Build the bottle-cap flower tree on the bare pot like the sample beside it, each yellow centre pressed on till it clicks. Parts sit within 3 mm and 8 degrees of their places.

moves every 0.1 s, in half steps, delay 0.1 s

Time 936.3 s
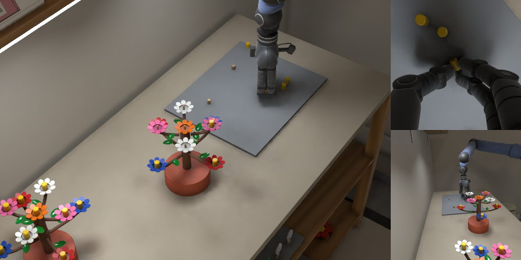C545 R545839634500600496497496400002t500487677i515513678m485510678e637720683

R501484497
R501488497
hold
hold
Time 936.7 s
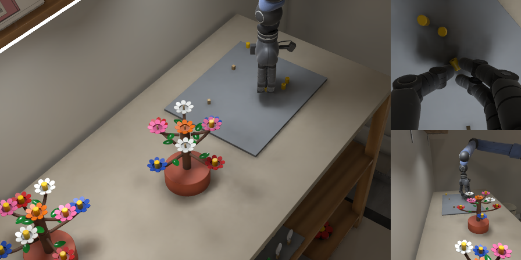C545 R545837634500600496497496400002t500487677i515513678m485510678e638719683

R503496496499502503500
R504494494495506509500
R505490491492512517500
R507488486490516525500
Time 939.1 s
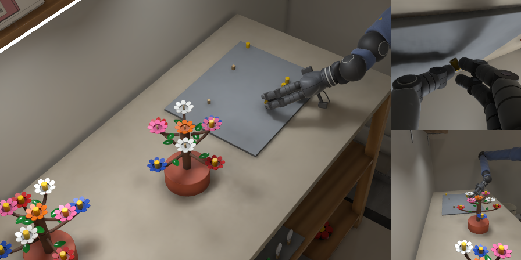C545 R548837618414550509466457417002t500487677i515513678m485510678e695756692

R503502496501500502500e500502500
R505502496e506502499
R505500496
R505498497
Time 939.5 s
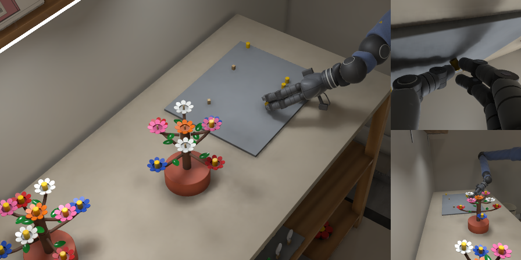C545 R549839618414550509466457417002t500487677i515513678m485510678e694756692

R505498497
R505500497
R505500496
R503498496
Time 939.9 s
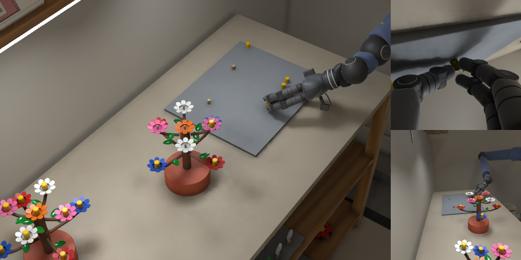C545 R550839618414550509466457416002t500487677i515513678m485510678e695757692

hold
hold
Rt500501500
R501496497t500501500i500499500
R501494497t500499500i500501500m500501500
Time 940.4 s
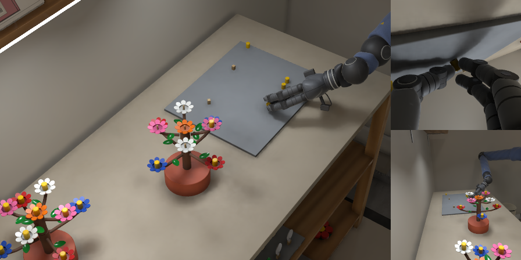C545 R550839618414550509466457416002t500487677i515513678m485510678e695757691

R501492497t500497500i500503500m500503500
R501488497t500493500i500506500m500507500
R504484498t500492500i500507500m500509500
R505478497
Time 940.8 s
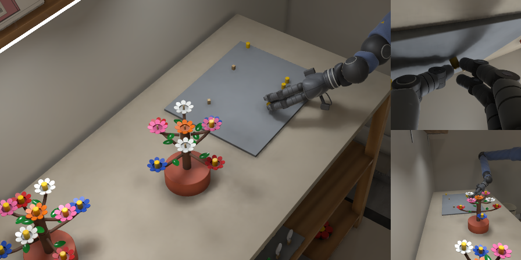C545 R550838618414550509466457417007t500484677i515515678m485513678e696756691

R505472497
R505472497
R505474497499500498500t500501500i500499500m500500501
R501480497500498496500m500499500
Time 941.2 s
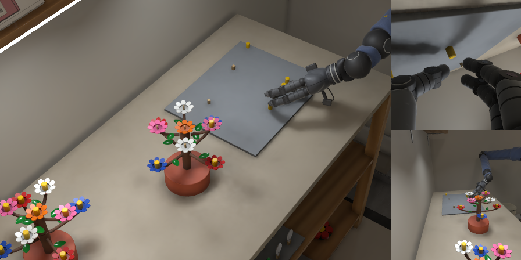C545 R551833618414550509466457417019t500479677i515520678m485520678e699755691

R499488498499498494500m500499500
R498492496498498492500
R501494497499498489500
R499494498499498489500
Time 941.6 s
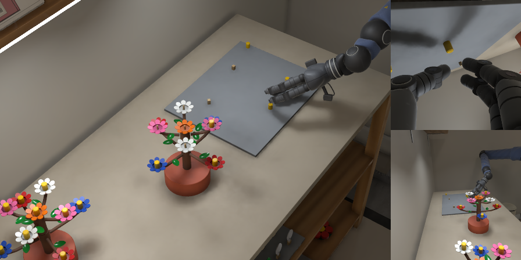C545 R551830618416553508466457417017t500480677i515519678m485519678e699752691

R499494498499498489500
R499496498499498489500
R499494498501498488500
R499494498500496487500
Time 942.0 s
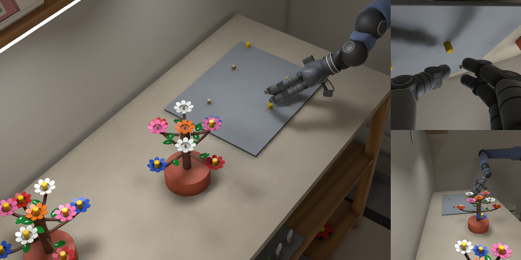C545 R551830618420559506464459416017t500480677i515519678m485519678e696749692

R497494499499496487500
R497496499499498489500
R499496498501498488500
R498496496500498487500
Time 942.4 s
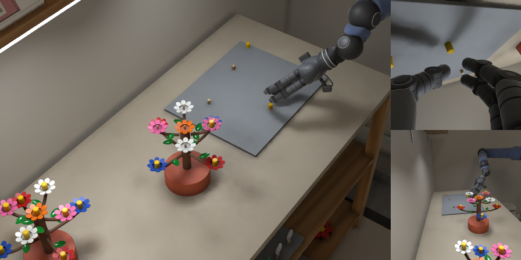C545 R551830618425566503463462416017t500480677i515519678m485519678e692745692

R497496499500498487500
R496494497500498487500e473476499
R497494499500496487500
R496496497500496487500
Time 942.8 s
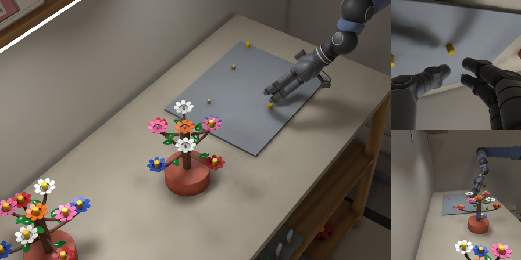C545 R550829618431572502461465415017t500480677i515519678m485519678e685741692

R497496499500498487500
R497494499499498485500
R496496497499496485500
R496496497501496484500
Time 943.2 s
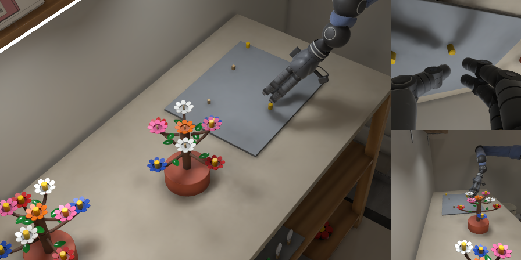C545 R549829618439579499460468414017t500480677i515519678m485519678e678736692

R496496497501496484500
R497496499501496484500e466476494
R497496499501496484500
R496494497501496484500
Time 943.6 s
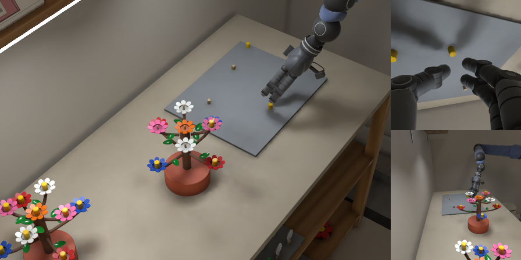C545 R549829618449586498459473413017t500480677i515519678m485519678e670731691

R495494498501496484500
R496498497501496484500
R496498497501496484500
R496496497501498484500
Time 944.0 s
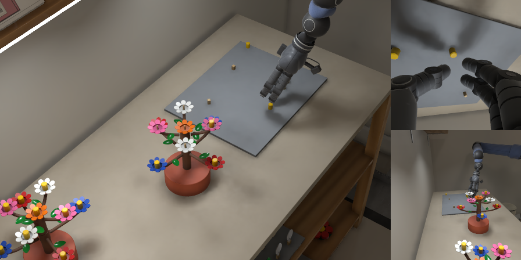C545 R548829618459591497459478411017t500480677i515519678m485519678e662727690

R496496497501498484500
R496498497501496484500
R497498499502496486500e465480488
R497498499502496486500
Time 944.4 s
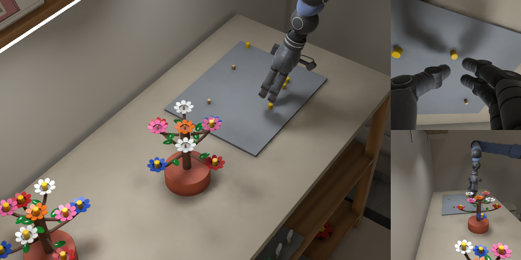C545 R547829618470595496459484410017t500480677i515519678m485519678e653723688

R496496497502496486500
R496496497502496486500
R496498497503498488500
R498498496501498488500
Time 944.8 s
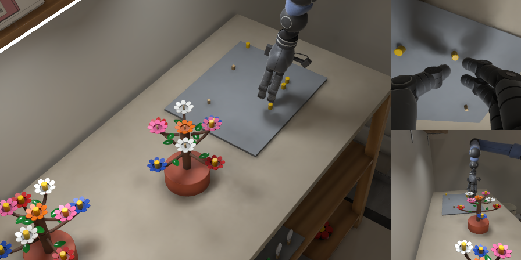C545 R547829618481598496461489409017t500480677i515519678m485519678e645719685

R499498498501498488500
hold
hold
hold
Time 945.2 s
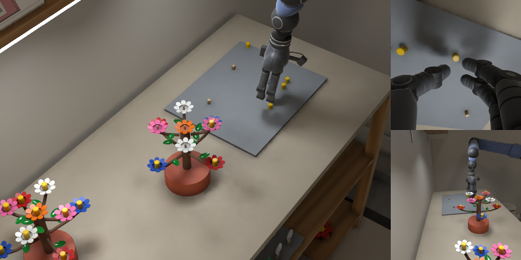C545 R546830618488599497461492408017t500480677i515519678m485519678e640717683

R501498497500498496500
R498498496502496490500
R496500497502496490500
R496500497502498490500
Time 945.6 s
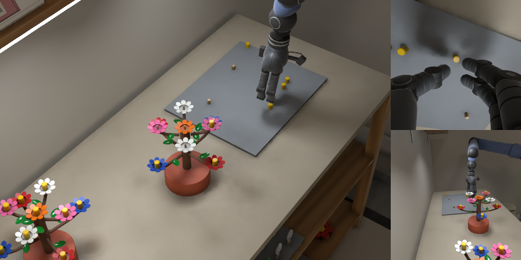C545 R546830618492600497462494408017t500480677i515519678m485519678e637716682

R499500498502498490500
R499500498501498493500
hold
R501498497501500497500
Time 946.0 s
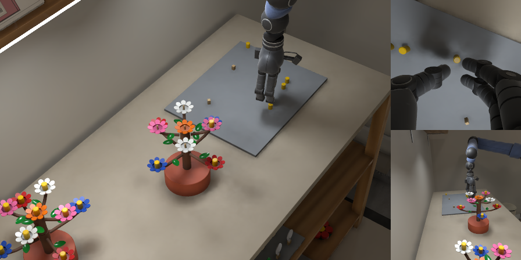C545 R546830618498600498464497407017t500480677i515519678m485519678e632715679

hold
hold
R502506495
R502516495
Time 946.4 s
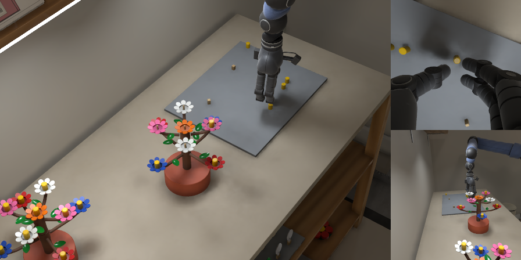C545 R546831618500600498464498407017t500480677i515519678m485519678e631715679

R502524495
R500526496e497514504
R501520497e499510503
R502510499e502508504
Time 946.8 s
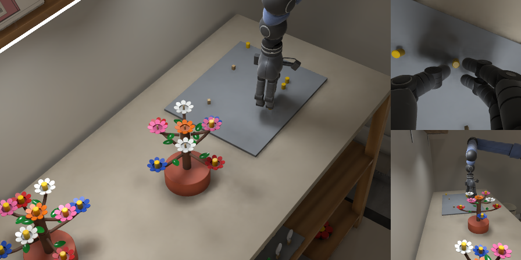C545 R546835617500600498464498407017t500480677i515519678m485519678e629717679

R501506497
R501504497
R501502497
hold
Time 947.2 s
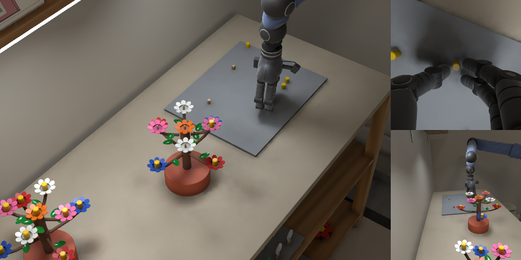C545 R546838617500600498464498407017t500480677i515519678m485519678e628718679

Rt500505500i500495500m500496500
Ri500494500m500495500
Rt500505500m500495500
Rt500505500i500494500m500495500
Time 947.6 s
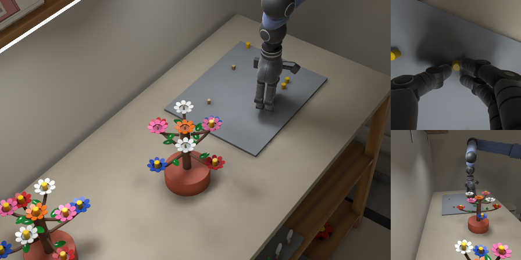C545 R546839617500600498464498407010t500483677i515516678m485517678e628718679

Rt500501500i500499500m500495500
Ri500499499m500495500
Rm500495500
Rt500503499i500496499m500499500
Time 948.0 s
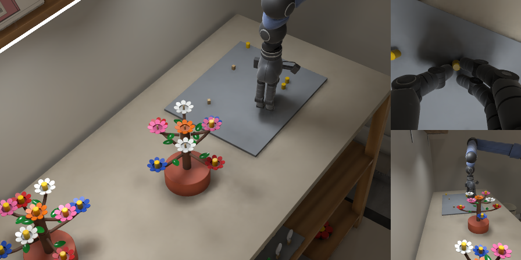C545 R546838617500600498464498407006t500484677i515515679m485511678e628718679

Rt500505498i500495499m500500499
R501492497
R501484497
R501478497t500503499
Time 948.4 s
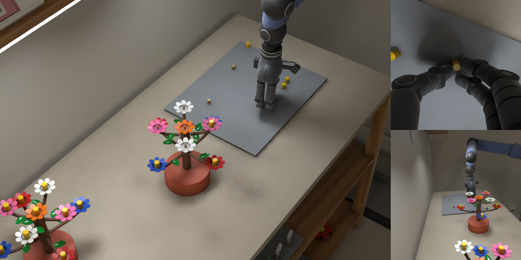C545 R546838617500600498464498407004t500486677i515515679m485509677e629718679

R502474499
R502472499
R501474497
R501484497
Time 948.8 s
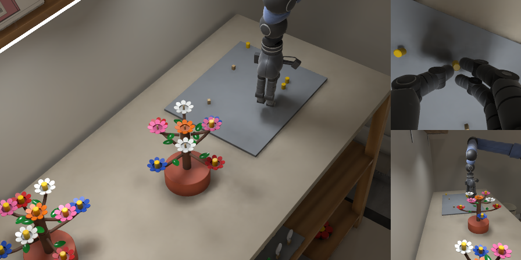C545 R546834618500600498464498407004t500486677i515515679m485510677e630716679

R501492497
hold
hold
R500484496e504490500
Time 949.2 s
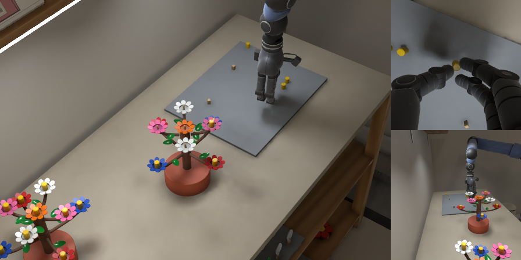C545 R546831618500600498464498407004t500486677i515515679m485510677e630715679

R497466495e506464493
R489444490e499444483
R480430481e490446478
R465422472e476452473
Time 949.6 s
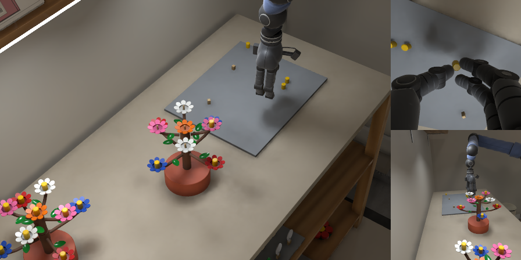C545 R544823616499600498464498407004t500486677i515515679m485510677e630708677

R452420463500498500500e463438458
R442424457e455426446
R438426452500498500500e450438446
R434434449500498500500e445458449
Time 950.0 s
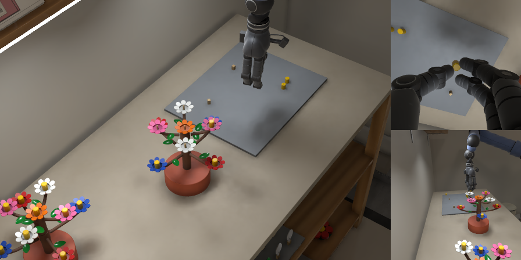C545 R533806608499600498465498406004t500486677i515515679m485510677e623693668

R431440448500498500500
R429444447e442468443
R427448444501498502500e445446426
R426450442e446448422
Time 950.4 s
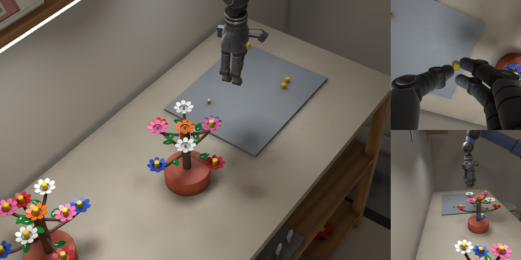C545 R519795599500600498466498406004t500486677i515515679m485510677e610684655

R426452442501498502500e442470428
R424460443500498500500e438488434
R420464443e436492430
R421470440501498502500e436496429
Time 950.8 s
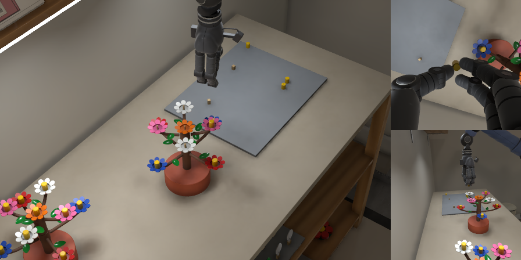C545 R500784585500600498467498406004t500486677i515515679m485510677e597675638

R423476439e436500426
R427486444501498502500e440506429
R437496450e447514439
R454504464e461518459
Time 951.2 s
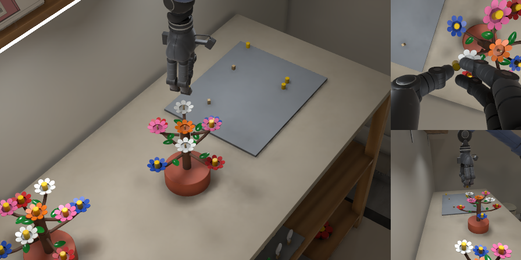C545 R482780573500600498468499405004t500486677i515515679m485510677e583673621

R474510477e474516477
R489506490e487512491
Re495508498
hold
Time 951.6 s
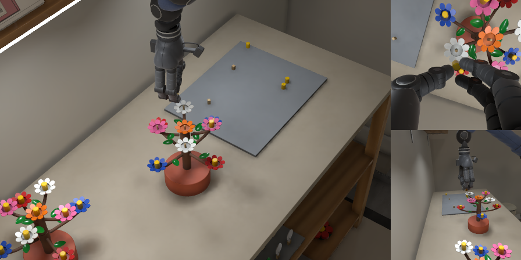C545 R477782569500600499469499405004t500486677i515515679m485510677e577676614

hold
R514500491
R525506488
R524512491
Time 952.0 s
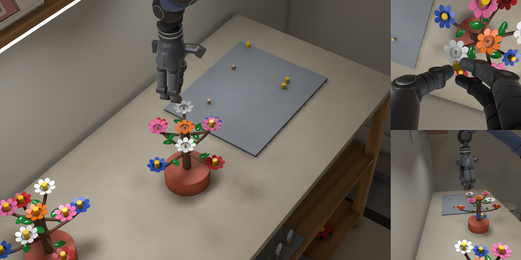C545 R479783568499600498469498405004t500486677i515515679m485510677e578676615

R516516492
R508514494
R503510496
R501508497
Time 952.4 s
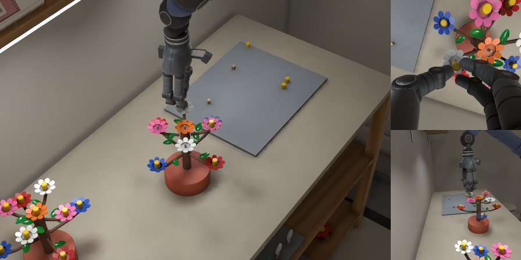C545 R481786567499600499469498405004t500486677i515515679m485510677e579677618

R501508497
hold
hold
hold
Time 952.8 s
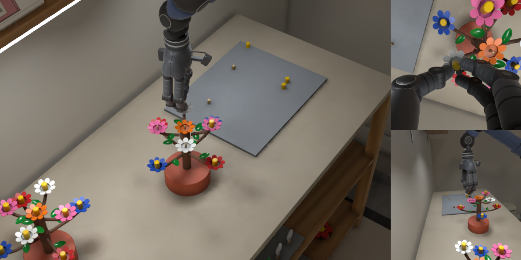C545 R481788567499600498469498405004t500486677i515515679m485510677e578678618

Rt500501500i500497499
R504498498t500499500i500499500
Rt500498500i500502500m500502500
Rt500497500i500503500m500503500
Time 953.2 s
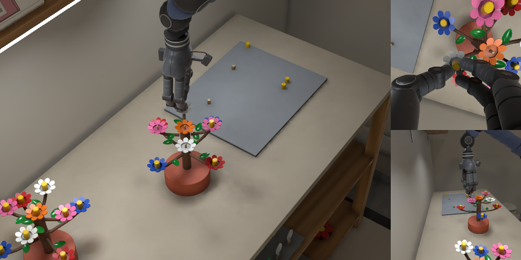C545 R482788567499600499469498405005t500484677i515515679m485510677e578678618

Rt500497500i500504500m500505500
Ri500504500m500505500
Ri500502499
Ri500500499m500503501
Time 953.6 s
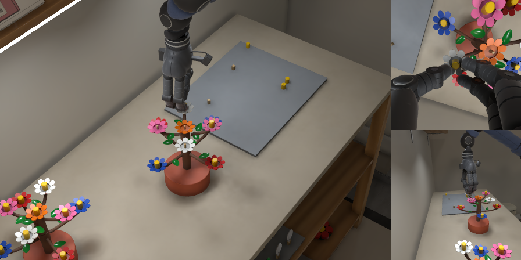C545 R482788567499600498469498405012t500481677i515519679m485514677e578678618

R502492495i500499499m500502501
R500482491i500499500
R500478482502500499500i500499500
R503484470504500498500m500501500e487488468
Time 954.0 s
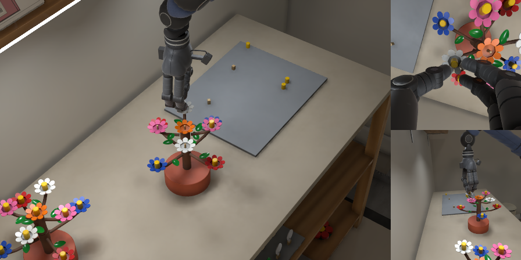C545 R481786566499600499468498405013t500481677i515518678m485517678e578678618

R503496470504500498500
R502506481
R501512493
R501512497
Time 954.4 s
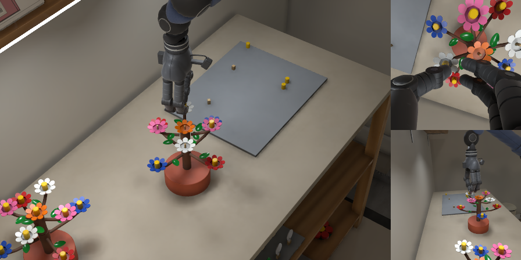C545 R482786562500600500468501405013t500481677i515518678m485517678e577676613

R501510497
R502514495t500499500
R502518495
R502522495500500500500
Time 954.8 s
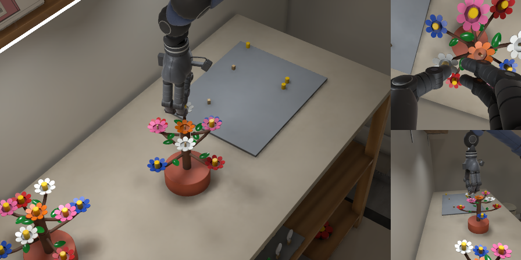C545 R482787562500600501468501405013t500481676i515518678m485517678e576677613

R502524495
R501522493
Rt500498502
Rt500497503
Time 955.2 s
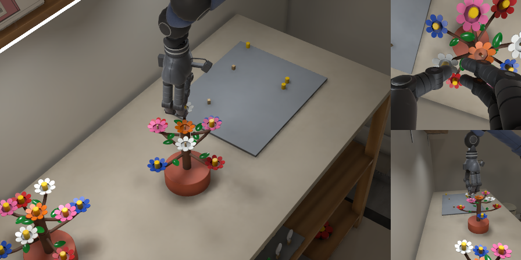C545 R482787562500600502468502405012t500483675i515518678m485517678e575677612

hold
Rt500496504
R502516495
R503510496t500495504
R502502499
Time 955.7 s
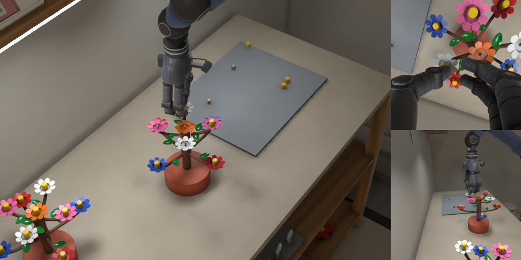C545 R482787562500600502468502405013t500482676i515518678m485517678e575677612

R502492499t500495502i500501500m500501500
R504482498m500502500
R504472500t500495501
R513466509t500499499m500501500
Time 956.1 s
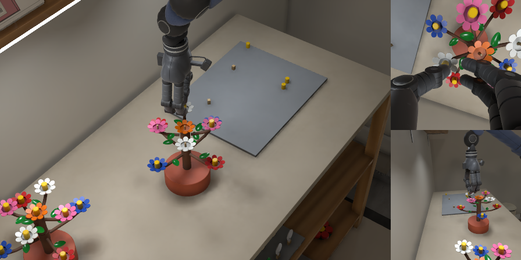C545 R482786562500600501468501405017t500478679i515518678m485518678e576676613

R528468522t500502498e526480519
R546480542500494500500
R560494558500488500500t500502499
R570506569500484500500
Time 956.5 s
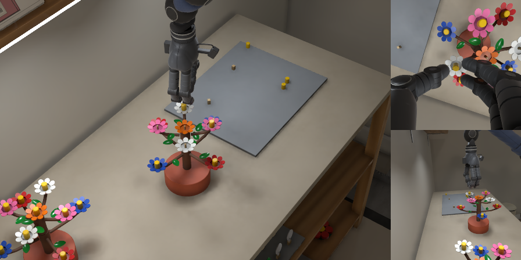C545 R488780568500600501470501405017t500479677i515519678m485519678e583672618

R573518570500478500500e558502572
R572524568499474498500e558504568
R572528568499472498500e558510568
R569532567500472500500e558514568
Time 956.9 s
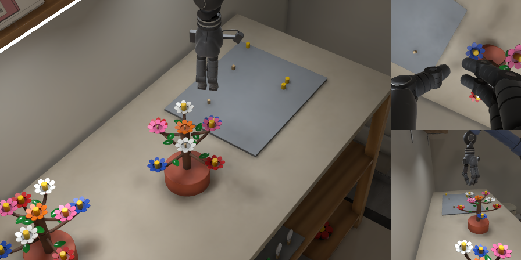C545 R503784583500600500486500401017t500479677i515519678m485519678e597671635

R569536567500474500500e557518566
R568538565499474498500e558520561
R569540567499472498500e558522559
R566540564500472500500e559524554
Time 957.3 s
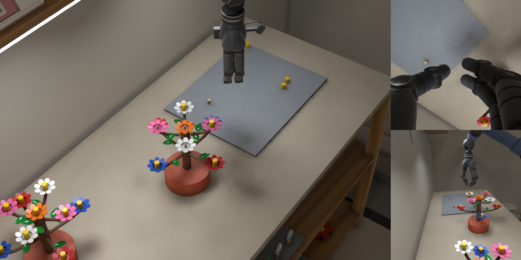C545 R519792599500600499507499400017t500479677i515519678m485519678e611674649

R567544563500472500500e559528554
R565546562499474498500e555532551
R565548562499474498500e558556563
R565550562500472500500e559568565
